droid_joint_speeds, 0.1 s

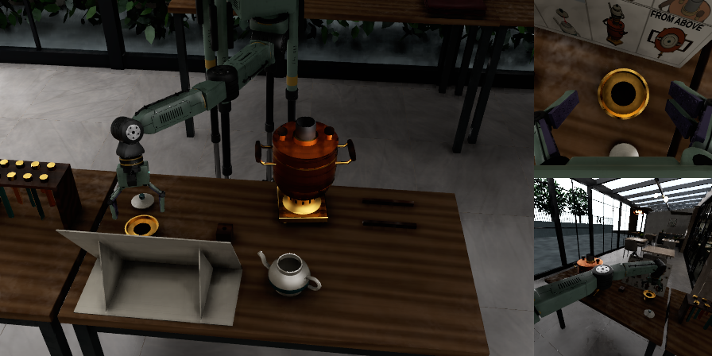R joints 37 95 96 30 -81 -81 122, 751 -573 108, 34 -6 -94, -16 -99 0, 118. Torso joints 617. Base. Camera 2011 -619 1243, -73 25 -64, 32 95 0

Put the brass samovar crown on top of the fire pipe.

[0.00, -0.04, 0.00, 0.01, 0.02, 0.03, -0.02, 0.02, 0.000, 0.000, 0.000, 0.00]
